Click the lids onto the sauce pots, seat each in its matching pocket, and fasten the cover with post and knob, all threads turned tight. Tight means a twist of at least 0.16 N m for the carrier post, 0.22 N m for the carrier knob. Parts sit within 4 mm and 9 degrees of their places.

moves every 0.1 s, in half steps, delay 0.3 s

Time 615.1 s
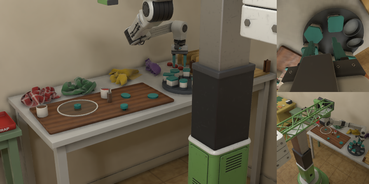C521 R554673798500600500600500492051e493610746

R404508434498478500500
R404508434498478500500e426520414
R404508434498476500500e430514412
R404508434498476500500e435512407
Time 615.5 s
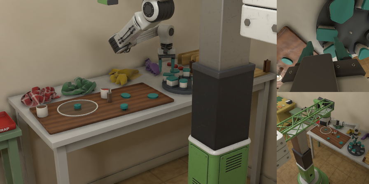C521 R534674784500600501600500509060e474617731

R404508434498476500500e443510403
R404508434498478500500e449506398
R404512434500478502500e455504398
R404516436500478502500e463502397
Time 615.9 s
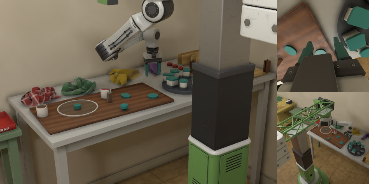C521 R514676771500600500597499526060e459620712

R406524438498478500500e471500398
R410534440498478500500e481500401
R423548447498480500500e492504414
R440556459500486500500e500506434
